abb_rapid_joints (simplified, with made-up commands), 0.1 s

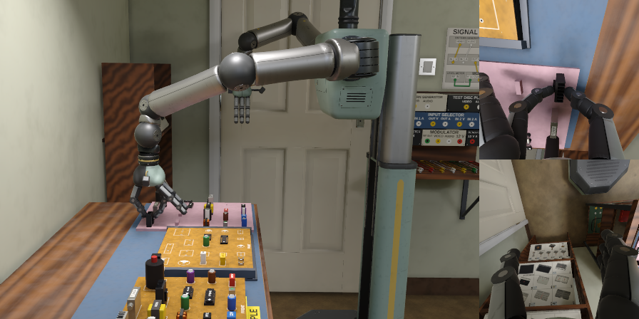R joints -17 118 15 128 -69 18 49, 390 -396 1023, 0 0 -100, 0 100 0, 126, tips 0 -75 145, 23 74 147, 0 74 147, -23 74 147. L joints 85 19 -116 50 -66 14 -55, 663 241 806, 0 0 -100, 100 1 0, 16, tips 0 17 145, 23 -103 129, 0 -16 147, -23 -103 129. Torso joints 746. Base. Camera 410 1599 1237, -1 -98 -19, -100 0 1
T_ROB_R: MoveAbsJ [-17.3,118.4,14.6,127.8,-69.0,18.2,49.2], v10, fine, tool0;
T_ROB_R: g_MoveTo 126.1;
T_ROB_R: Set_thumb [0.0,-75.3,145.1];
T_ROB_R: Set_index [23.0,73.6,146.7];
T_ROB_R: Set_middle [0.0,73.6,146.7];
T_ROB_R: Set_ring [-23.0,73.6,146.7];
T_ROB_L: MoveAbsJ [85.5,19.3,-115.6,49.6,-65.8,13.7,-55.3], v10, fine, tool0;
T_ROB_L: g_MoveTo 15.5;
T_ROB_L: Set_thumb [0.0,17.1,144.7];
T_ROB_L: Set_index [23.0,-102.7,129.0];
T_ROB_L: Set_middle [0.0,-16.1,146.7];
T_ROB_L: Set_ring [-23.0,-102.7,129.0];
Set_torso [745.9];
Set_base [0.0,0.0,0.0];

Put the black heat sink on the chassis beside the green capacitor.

T_ROB_L: MoveAbsJ [85.4,19.2,-115.7,49.5,-65.8,13.8,-55.4], v10, fine, tool0;
T_ROB_L: g_MoveTo 0.5;
T_ROB_L: Set_thumb [0.0,12.8,142.8];
T_ROB_L: Set_index [23.0,-99.2,132.0];
T_ROB_L: Set_middle [0.0,-8.0,143.8];
T_ROB_L: Set_ring [-23.0,-99.3,132.0];
